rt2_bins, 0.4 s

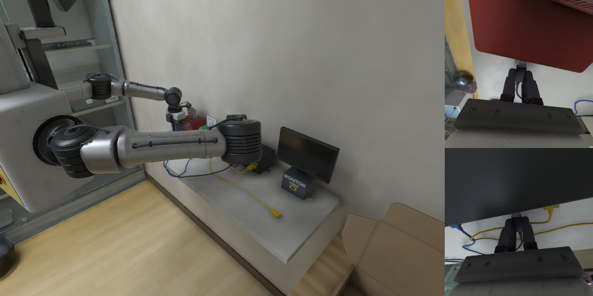R 526 -374 47, 0 0 -100, -28 -96 0, 15. L 617 19 45, 0 0 -100, -18 -98 0, 15. Base. Camera -193 -780 637, 71 46 -53, 54 -84 0

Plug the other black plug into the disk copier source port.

0 128 128 123 128 128 135 255 130 128 127 128 128 122 255 128 128 128
